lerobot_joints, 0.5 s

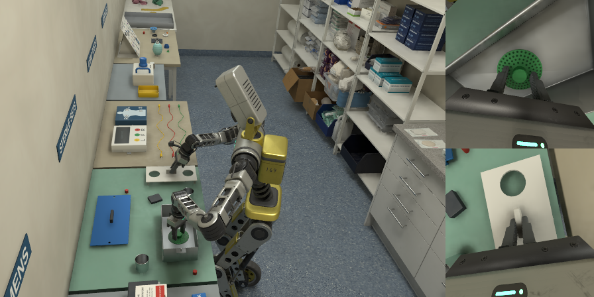R joints 30 38 -47 120 -149 84 38, 447 -134 52, 48 16 -86, 31 -95 0, 12. L joints 56 76 -82 129 -113 75 -150, 298 290 23, 0 0 -100, 42 91 0, 44. Torso joints 407. Base. Camera -12 1587 1348, 10 -84 -54, -98 -16 8
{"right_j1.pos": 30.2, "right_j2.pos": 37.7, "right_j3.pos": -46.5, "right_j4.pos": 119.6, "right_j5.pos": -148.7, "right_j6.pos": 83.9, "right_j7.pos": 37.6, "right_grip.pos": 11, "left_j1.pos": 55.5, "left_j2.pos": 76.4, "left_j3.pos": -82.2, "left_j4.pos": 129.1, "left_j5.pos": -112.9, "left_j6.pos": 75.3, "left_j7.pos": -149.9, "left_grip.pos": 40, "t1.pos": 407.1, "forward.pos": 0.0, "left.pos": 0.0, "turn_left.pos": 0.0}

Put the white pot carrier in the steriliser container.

{"right_j1.pos": 42.6, "right_j2.pos": 36.3, "right_j3.pos": -41.7, "right_j4.pos": 125.3, "right_j5.pos": -137.0, "right_j6.pos": 99.1, "right_j7.pos": 40.2, "right_grip.pos": 0, "left_j1.pos": 61.7, "left_j2.pos": 79.5, "left_j3.pos": -76.4, "left_j4.pos": 133.8, "left_j5.pos": -103.6, "left_j6.pos": 83.2, "left_j7.pos": -150.5, "left_grip.pos": 40, "t1.pos": 406.7, "forward.pos": -0.1, "left.pos": 0.0, "turn_left.pos": 0.0}
